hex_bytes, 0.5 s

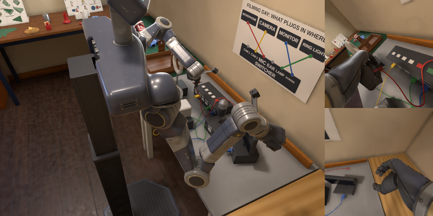R 369 648 554, 10 90 42, 97 0 -24, 29, tips 15 25 124, 23 69 126, 6 69 125, -10 40 66, -21 39 60. L 190 803 1111, 10 98 15, 0 15 -99, 0, tips 14 -35 106, 19 -56 108, 7 -45 62, -10 -43 56, -22 -42 51. Base. Camera 1011, -1 67 75, 100 1 0

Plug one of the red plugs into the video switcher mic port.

800800800800800800B2680080080080080080080080080080080080080080080070F709BEF85B69A5AAFFF800800800800800800800800800800800800800800800800800800
